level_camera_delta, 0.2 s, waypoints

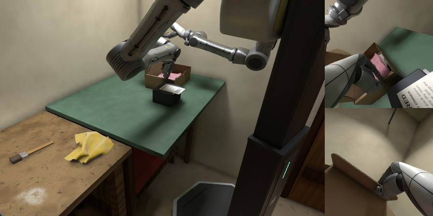R 3 272 1355, -78 48 39, -43 -88 21, 0, tips 18 46 134, 19 59 135, 7 60 136, -12 59 131. L 33 458 1139, -13 99 7, -46 1 -89, 0, tips 17 -41 134, 19 -59 135, 7 -48 71, -11 -46 63. Base. Camera 1350, 1 50 87, 100 -3 0

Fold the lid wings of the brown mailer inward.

R500504501499500499500t503535481i503479490m499487494r500495497 L501502500500500500500t500477491i503523489m500500501r500501501 B500500500
